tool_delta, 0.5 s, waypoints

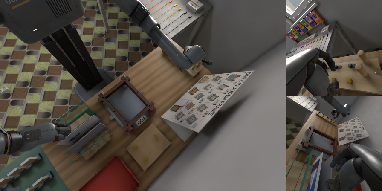R -307 560 46, 1 100 1, 92 -1 39, 31, tips 17 23 123, 26 70 125, 6 70 124, -13 40 67. L 305 719 499, -1 100 3, -23 2 -97, 12, tips 18 -26 108, 26 -66 109, 6 -44 75, -13 -40 67. Base. Camera 805, 4 94 34, 100 -4 0

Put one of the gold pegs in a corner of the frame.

R500499500500500500499t500501500i500501500m500500500r500500500 L512498569503502497500t500501499i500500500m500500499r500500500 B500500500
